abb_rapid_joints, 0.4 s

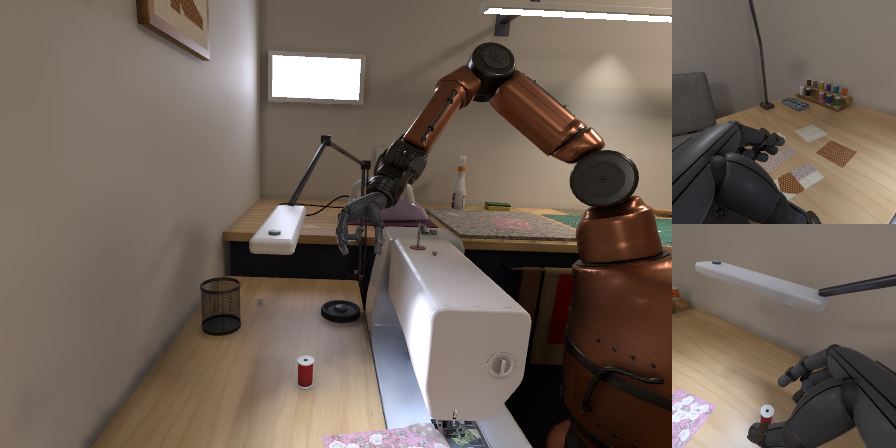R joints 77 25 44 114 -82 -7 83, 479 -415 988, 39 50 -78, 79 -61 0, 28, tips 13 11 105, 13 67 105, 5 37 63, -9 34 56. L joints -2 36 4 132 7 -47 29, 516 53 969, 41 -61 -68, -87 -48 -9, 81, tips 13 10 103, 18 -89 104, 3 -89 105, -11 -90 102. Torso joints 119. Camera 972 -2 1171, -70 -68 -22, -70 71 4
T_ROB_R: MoveAbsJ [77.3,25.5,43.9,113.6,-82.4,-7.2,83.0], vmax, fine, tool0;
T_ROB_R: g_MoveTo 28.1;
T_ROB_R: Set_thumb [12.7,11.1,104.7];
T_ROB_R: Set_index [12.9,67.1,105.4];
T_ROB_R: Set_middle [5.0,36.5,62.5];
T_ROB_R: Set_ring [-8.6,33.9,55.8];
T_ROB_L: MoveAbsJ [-2.4,36.1,4.5,131.9,7.5,-46.5,28.9], vmax, fine, tool0;
T_ROB_L: g_MoveTo 80.6;
T_ROB_L: Set_thumb [12.6,10.3,103.3];
T_ROB_L: Set_index [17.8,-89.0,104.3];
T_ROB_L: Set_middle [3.3,-89.5,105.3];
T_ROB_L: Set_ring [-10.6,-90.1,102.1];
Set_torso [119.0];

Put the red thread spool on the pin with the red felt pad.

T_ROB_R: MoveAbsJ [77.6,24.5,44.3,113.7,-87.0,-7.3,88.2], vmax, fine, tool0;
T_ROB_R: Set_thumb [12.8,10.9,104.7];
T_ROB_R: Set_index [12.9,67.3,105.4];
T_ROB_R: Set_middle [4.8,36.6,62.8];
T_ROB_R: Set_ring [-8.6,34.0,55.9];
T_ROB_L: MoveAbsJ [-2.7,35.0,4.6,131.9,8.1,-45.4,28.5], vmax, fine, tool0;
Set_torso [98.0];
